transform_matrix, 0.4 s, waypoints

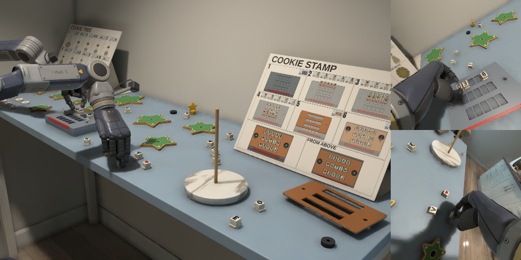R 520 -306 20, 0 0 -100, 27 -96 0, 6, tips 15 32 125, 16 64 126, 6 43 74, -10 40 66, -21 39 60. L 424 115 58, 11 -20 -97, -90 -44 -1, 11, tips 16 -29 124, 16 -65 125, 7 -45 63, -10 -43 57, -22 -42 52. Base. Camera 418 -1335 473, 27 90 -34, 96 -29 0
right matrix: 0.964 0.267 0.002 0.520 0.267 -0.964 0.003 -0.306 0.002 -0.002 -1.000 0.020; gripper: 0.006; thumb: 0.015 0.032 0.125; index: 0.016 0.064 0.126; middle: 0.006 0.043 0.074; ring: -0.010 0.040 0.066; little: -0.021 0.039 0.060
left matrix: 0.429 -0.897 0.111 0.424 -0.873 -0.443 -0.203 0.115 0.231 -0.009 -0.973 0.058; gripper: 0.011; thumb: 0.016 -0.029 0.124; index: 0.016 -0.065 0.125; middle: 0.007 -0.045 0.063; ring: -0.010 -0.043 0.057; little: -0.022 -0.042 0.052
base: 0.000 0.000 0.000

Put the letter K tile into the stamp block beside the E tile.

right matrix: 0.964 0.267 0.001 0.520 0.267 -0.964 0.004 -0.306 0.002 -0.003 -1.000 0.020; gripper: 0.000; thumb: 0.016 0.041 0.122; index: 0.017 0.054 0.123; middle: 0.006 0.043 0.073; ring: -0.010 0.040 0.065; little: -0.021 0.039 0.059
left matrix: 0.512 -0.851 0.118 0.420 -0.832 -0.525 -0.179 0.151 0.214 -0.007 -0.977 0.086; gripper: 0.020; thumb: 0.015 -0.022 0.124; index: 0.015 -0.072 0.126; middle: 0.007 -0.043 0.072; ring: -0.010 -0.042 0.063; little: -0.021 -0.039 0.057
